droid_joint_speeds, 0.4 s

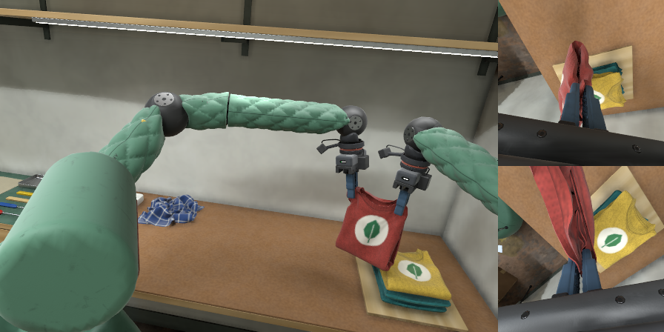R joints 120 48 -102 92 111 -98 -38, 804 -306 291, 1 4 -100, 99 -15 0, 6. L joints 122 9 -107 73 130 -79 -40, 825 -173 291, -3 -21 -98, 99 -15 0, 6. Torso joints 447. Base. Camera -99 -338 680, 82 46 -35, 51 -86 7

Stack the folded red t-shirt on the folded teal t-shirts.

[-0.03, 0.10, 0.03, -0.07, -0.08, -0.09, -0.56, 1.00, 0.07, -0.14, -0.05, 0.01, 0.05, 0.16, 0.49, 1.00, 0.001, 0.000, 0.000, 0.000]
